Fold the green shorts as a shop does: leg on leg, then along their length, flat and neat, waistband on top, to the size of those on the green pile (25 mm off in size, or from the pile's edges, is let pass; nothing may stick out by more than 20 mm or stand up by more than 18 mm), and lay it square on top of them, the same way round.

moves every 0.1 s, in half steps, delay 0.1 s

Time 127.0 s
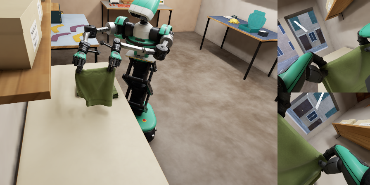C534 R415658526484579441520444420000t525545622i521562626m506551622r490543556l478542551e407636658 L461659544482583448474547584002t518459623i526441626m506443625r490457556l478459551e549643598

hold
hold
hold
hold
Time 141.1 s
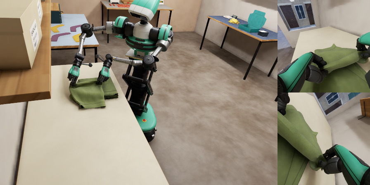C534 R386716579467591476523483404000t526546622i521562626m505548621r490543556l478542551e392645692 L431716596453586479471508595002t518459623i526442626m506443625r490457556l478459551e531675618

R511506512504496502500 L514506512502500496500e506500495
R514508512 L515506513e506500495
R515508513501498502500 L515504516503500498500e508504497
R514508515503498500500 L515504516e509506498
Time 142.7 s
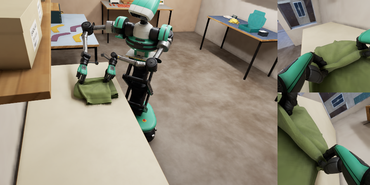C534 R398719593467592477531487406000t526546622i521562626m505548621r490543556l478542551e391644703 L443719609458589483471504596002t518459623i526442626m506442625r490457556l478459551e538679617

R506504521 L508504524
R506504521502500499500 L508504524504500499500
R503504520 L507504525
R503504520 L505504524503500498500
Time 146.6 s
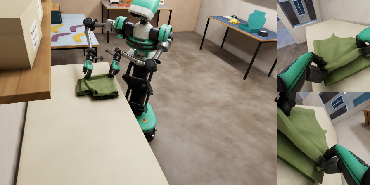C534 R406718612469592476532487406000t526546622i521562626m505547621r490543556l478542551e392640720 L451718631460591486471502596002t518459623i526442626m506442625r490457556l478459551e537683622

R493502500502500499500 L492500503
R492502499503500500500 L491500504
R489502498503500500500 L489500506502502499500
R487502500503502500500 L488502504504502499500
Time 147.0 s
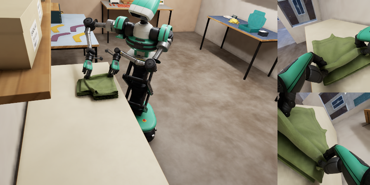C534 R405718612469592477532487406000t526546622i521562626m505547621r490543556l478542551e392640720 L449718631460591487471501596002t518459623i526442626m506442625r490457556l478459551e536683623

R488502501503502500500 L490502503
R490502500503500500500 L491502502
R490502500503500500500 L491502502
R492502499 L492502503503502500500
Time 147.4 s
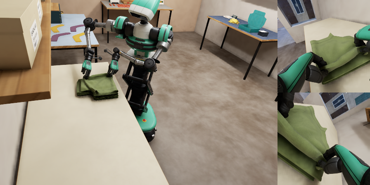C534 R403718612469593479532489406000t526546622i521562626m505548621r490543556l478542551e392640719 L447718632460591489472499596002t518459623i526442626m506442625r490457556l478459551e535683624

hold
hold
L498500501500500500500
hold
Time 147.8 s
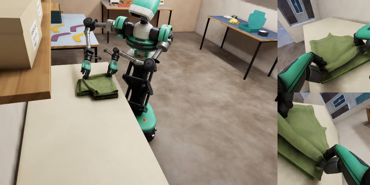C534 R402718612469593479532490406000t526546622i521562626m505548621r490543556l478542551e392640719 L447718632460591490473498596002t518459623i526442626m506442625r490457556l478459551e535683624

hold
hold
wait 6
R496502501504500499500t496532481i498474489m500492495r499500501 L500500500503500500500t503464479i493523490m499520489r500500501l500500501
R497502502508500501500t493516492i500483494m501499499r500498503l500499501 L500500500506500501500t500479491i495514494m499512494r500500503l500500503
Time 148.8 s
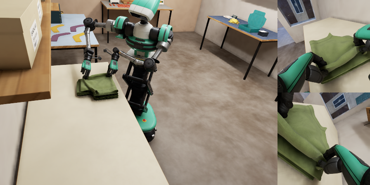C534 R402718612469593480532490406000t526546622i521562626m505548621r490543556l478542551e392640719 L446718632460591490473498596002t518459623i526442626m506442625r490457556l478459551e534683624

R498500501508502501500t489497501i501493498m501508503r500499505l500499504 L498500501506500501500t497499500i497503499m500502499r500502508l501502507
R500498500508502501500t487491503i500497499m500510504r500498506l501498505 L498498501506500501500t497505501i497499499m501499500r500502505l500502504
R500498500507500502500t486487502i500500499m500513504 L501498502506500501500t497508501i499497499m501496500r500501503
R500498500507500502500t489491500i500499499r500500502 L501498502506500501500t497505500i499499499m501498500r500500502l500500502
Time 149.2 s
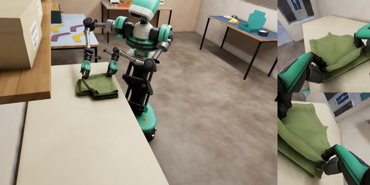C534 R401718613469594486531496405006t519538624i524560626m506556625r490541562l478540555e392640718 L446718632460591494473494596009t517464625i524441626m506441625r490459562l478461556e535683624

R502498499508500501500t493490499i500504499m500507500r500500502l500500502 L500498500506500501500t497507500i500495500m501494500
R502498499508500501500t496494500i500502500m500501500r500500502 L500496500506500501500i500497500r500500502
R500498500508500501500t498492500i500507500m500503500r500499503l500500502e496494488 L502496499506500501500t499507499i500495500m501492500r500500502l501500502
R500496500508500501500t500494500i499507500m500503500r500500502l500500502e497486487 L502498499506500501500t500502499i500498500m500496500e502496493
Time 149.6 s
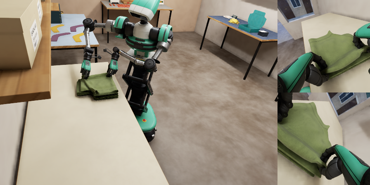C534 R402718613468594491531502405021t511527624i524562625m506563625r490541564l478540557e391640716 L446717633459591498473490596021t514472625i523436625m507436625r490459564l478461558e536684624

R500496500507500502500t503498500i499508500m500505500e495482484 L500498500506500501500t501502500i500496500m500497500
R500498500507500502500t504501500i500504500r500500501e496482485 Lt501501500i500496500m499498500
R500498500508500501500t504500500i501503500m500504500e495480484 L501498502504500502500t501502500i500496500m499497500
R500498500508500501500t502498500i501502500m500504500e497480480 L501498502506500501500t501502500i500497500
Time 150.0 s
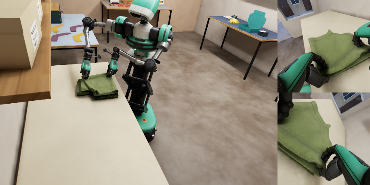C534 R402717613467594496531507405030t513524624i523570625m506568625r490540566l478540559e391637713 L446717633459591501473487595028t514475624i523432625m507432625r490459565l479461560e536683623

R498496501508500501500t501497500i500503500m500504500e497478482 L502498499506502501500t500504500i500496500m500496500r500501501
R498496501507500500500m500503500 L500496500506502501500e503492490
Lt500502500e500490490
hold
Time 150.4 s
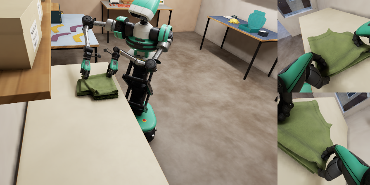C534 R401717614467594501531512406035t515522624i524572625m506571625r490540566l478540559e390633710 L447717633458591505474483595035t515478624i523428625m506428625r490460566l479461560e537683622

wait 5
L500500500
hold
hold
R500498500501502502500 L502496499
R502496499 L500490497e497488490
R502492499501502502500 L500486497501500502500e496480485
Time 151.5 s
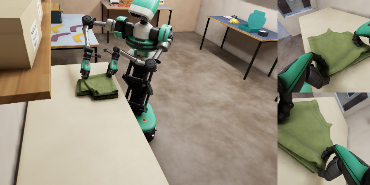C534 R401717614467594502531513406036t515521624i523573625m506572625r490540566l478540559e390633709 L447717633458591505474483595037t515479624i523427625m506427625r490460566l479461560e537683621

R502492499500504500500 L502486499e498482484
R502490499500504500500 L502486499e498482487
R500490500501504502500e500506503 L502484499500502500500e498482487
R499488498500506500500e500508503 L502482496e498480484
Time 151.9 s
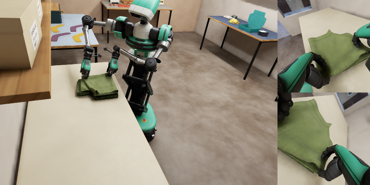C534 R402716614466594503529513405036t515521624i523573625m506572625r490540566l478540559e390633709 L447714633458591506474482595037t515479624i523427625m506427625r490460566l479461560e536679618

R500494500500506500500e500506503 L504484495500502500500e501482484
R502490499500506500500e500504500 L505482494e502486489
R502488499500506500500e500502500 L505482494500502500500t500499500e503488490
R500490500500506500500 L505484494499504498500i500501500m500501500e503486488
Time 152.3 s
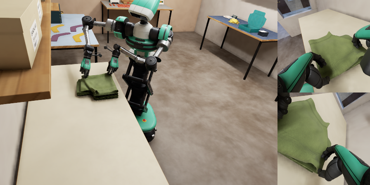C534 R401713613466594505524514404036t515521624i523573625m506572625r490540566l478540559e390634710 L447710632458590506475482595037t515479624i523427625m506427625r490460566l479461560e536675615

R500490500500506500500 L504482489498506497500m500502500e502478483
R500488500500506500500 L506480478495508496500t500496500i500502500r500500499e503464475
R502488499499506498500 L506480468492510493500t500499500e507454470
R502488499499508498500 L506480458488514491500t500496500i500502500m500502500e510456470
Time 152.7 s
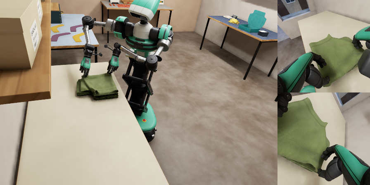C534 R401711613466594506521514403036t515521624i523573625m506572625r490540566l478540559e390634710 L448707630459591506478484596035t515478624i523428625m506428625r490460566l479461560e537670611

R500490500499508498500t500501500i500499500m500499500 L505478451486518488500t501490498i500505499m500505499r500500498l500500497e513462475
R500492500497508500500t500504500i500500501m500498500r500500499 L506480442485522487500t500498500i500501500m500501500r500499500l500501500e517464477
R502490499497508500500t501510499i500497500m500495499r500500498l501500499 L504480436483524485500t501493498i500504499m500503499r500499499l500500499e520462477
R501490502498508497500t500501500m500498500r500500499l501499500 L503484435483524485500t499505501i500500501m500499501r500500501l500500502e519464478
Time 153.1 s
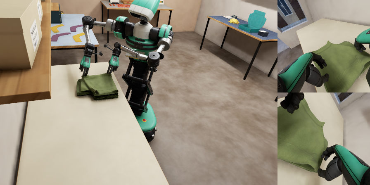C534 R401709613468594507514512402034t515522624i523572625m506571625r490540566l478540559e390634711 L450702618468595501491496600023t516470623i523432625m506432624r490460565l479461558e540661606

R500490500498506497500t501506499i500496499m500496499l501500499 L500486434483524485500t500503501m500501501r500500501l500500501e520466480
R500492500498506497500t500497501i500499501m500500501r500500501l500500501 L500490437485524487500t500500501i500499500m500501500e519470483
R501490502498508497500t500502500i500499500m500499500 L498492444489526488500t500500501i500501500m500502500e519474485
R501490502495508496500t501510498i500495499m500495499r500500498l500500499 L496496448492524489500t500496499i500504499m500502499e517480489
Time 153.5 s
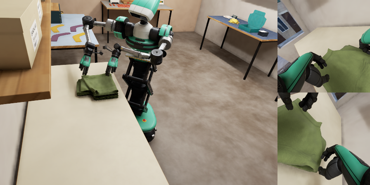C534 R402707613470595507509510401025t515528624i523569625m506568625r490540565l479539559e391634712 L451700604479597494510508599026t515473624i523432625m506433625r490460566l479461560e544654601

R503490500495508496500t500499500i500499500m500499500r500500501l500500501 L492498453493522490500t499500500i500501500m500501500e514484492
R501492502496508495500t500503500i500497500m500498500r500500499l500500499 L490498454494522492500t500497499m500501500e512484493
R501492502496508495500t499496502i500501501m500500501r500500501l500500501 L492500456497522492500t500493498i500502499m500503499r500500498l500499498
R501492502494508495500t500501500m500499500 L492500456498522494500t501500500i500499500m500500501r499500500l501500500
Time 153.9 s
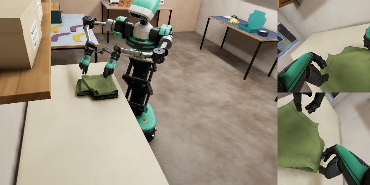C534 R402705613473596505503507400021t516530624i524567625m506566625r490540566l479539559e391634713 L449700593485599492528512595021t515470624i523434625m506434625r490460566l478461560e547650599

R502494503494506495500t500508498i500496499m500495499r500500499l501500499 L490500457500522493500t501494499i500503500m500503499r500500499l501500499
R502494503495506494500t500501500i500499500m500499500r500500501l501500500 L490500460500520493500t500504502i500499501m500500501r500500501l500500501
R501494502495506494500i500498500m500499500 L488502461500520493500t499500500m500501499
R501494502496506495500t500499500r500500501l500500501 L488504464501520494500t500491498i499504499m500506499r500500499l500500499
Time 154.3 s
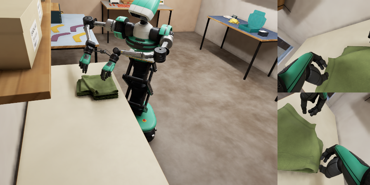C534 R403704614478597503498502400014t516534623i524564625m506562625r490540565l479539559e391635716 L447700584490599493544511589015t516466623i523436625m506437624r490460565l479461559e549648598

R502494503496506495500t500506498i500497499m500497499r500501498l500500499 L486502465501520494500t499500500i500501500m500500501r500500501l501500500e497488500
R502496503494506495500t500501500i500499500m500500501r499500500l500500501 L487504467501518494500t501495499i500503499m500502500r500500499l501500499
R501496502494506495500t500504499i500497499m500498499r500500499l500500499 L487504470502518493500t500506502i501500501m500499501r500500501l500500501
R502496503496506495500t500496502i500500501m500500501r500500501l500500501 L488506474504516495500t500502501i500499501m500501500
